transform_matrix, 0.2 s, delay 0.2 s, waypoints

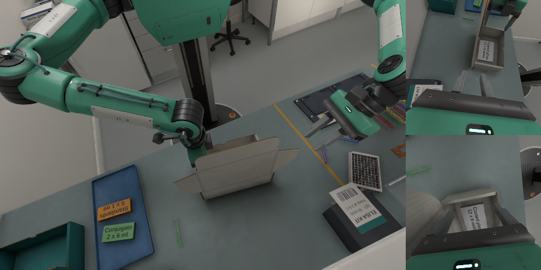R 581 -82 112, 1 0 -100, -100 3 -1, 99. L 662 209 208, 1 -64 -77, -100 -2 1, 32. Base. Camera 898 -64 689, -58 1 -81, 22 96 -14
right matrix: -0.027 -1.000 0.005 0.581 -1.000 0.027 0.001 -0.082 -0.001 -0.005 -1.000 0.112; gripper: 0.099
left matrix: 0.017 -1.000 0.007 0.662 -0.771 -0.018 -0.637 0.209 0.637 0.005 -0.771 0.208; gripper: 0.032
base: 0.000 0.000 0.000

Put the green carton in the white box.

right matrix: 0.006 -1.000 0.003 0.567 -1.000 -0.006 0.002 -0.184 -0.002 -0.003 -1.000 0.113
left matrix: 0.016 -1.000 0.010 0.662 -0.772 -0.019 -0.636 0.210 0.636 0.003 -0.772 0.208
base: 0.000 0.000 -0.001
